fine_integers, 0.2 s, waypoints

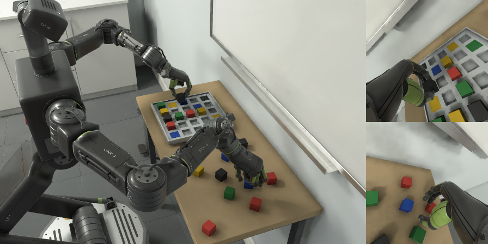R 522 -428 827, 0 1 -100, 74 -67 0, 35, tips 15 22 124, 24 72 125, 6 72 125, -10 40 66, -22 39 59. L 513 100 841, 1 1 -100, -100 6 0, 25, tips 15 -27 124, 23 -67 125, 6 -67 125, -10 -42 56, -22 -41 51. Base. Camera 45 -1077 1669, 30 74 -61, 92 -40 -3
52204,-42824,82744,-28688,-12673,-38,3480,1500,2225,12439,2385,7214,12546,612,7195,12549,-973,3996,6584,-2151,3925,5931,51308,9960,84089,-21453,22840,19,2472,1524,-2731,12369,2302,-6699,12505,572,-6708,12507,-1004,-4188,5608,-2186,-4108,5103,0,0,0

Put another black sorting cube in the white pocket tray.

51645,-46924,82070,-29099,-11658,-33,3474,1516,2256,12443,2382,7220,12544,610,7257,12549,-978,3995,6548,-2123,3918,5857,52580,8222,83385,-21294,23070,-55,981,1650,-4636,11846,2189,-5787,12297,548,-5788,12192,-1016,-4208,5594,-2110,-4029,5168,-26,-21,-3
